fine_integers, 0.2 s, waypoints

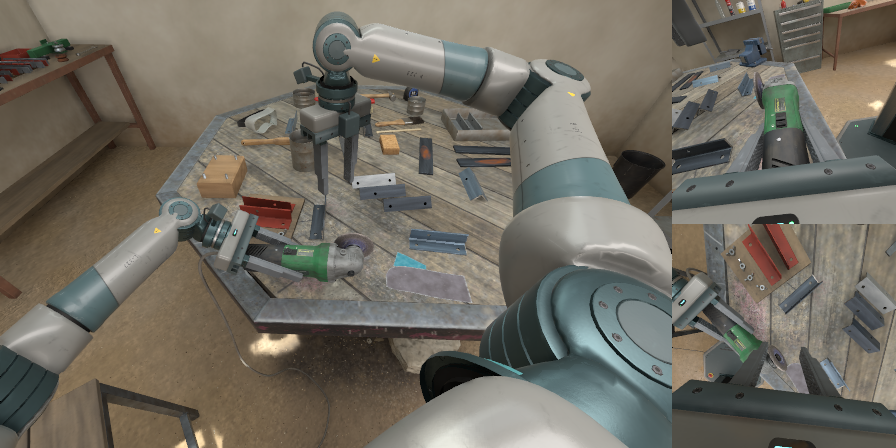R 523 -376 229, 0 0 -100, 0 -100 0, 58. L 496 -248 79, -59 -66 -47, -72 69 -6, 60. Base. Head -39 44. Camera 121 -55 603, 56 -45 -70, -62 -78 0
52259,-37596,22939,-31388,0,-16,5846,49619,-24780,7858,7907,-19508,5560,5973,0,0,0,-6733,7656

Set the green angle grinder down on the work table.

52210,-37601,22946,-31408,-8,-43,5846,49651,-24798,7307,7677,-19384,5908,4957,3,4,1,-6725,7656
